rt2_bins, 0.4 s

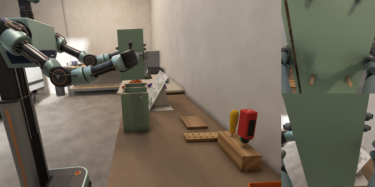R 640 -86 431, 6 100 2, 100 -6 0, 126, tips 0 -94 133, 12 92 135, -12 92 135. L 644 -60 479, -5 -100 -1, -100 5 0, 126, tips 0 83 140, 12 -80 143, -12 -81 142. Base. Camera 608 -1079 458, 7 96 -25, 100 -9 -4

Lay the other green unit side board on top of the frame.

0 129 149 128 129 128 128 0 128 128 128 128 128 128 128 128 128 128 128 128 128 128 128 0 128 128 128 128 128 128 128 128 128 128 128 128
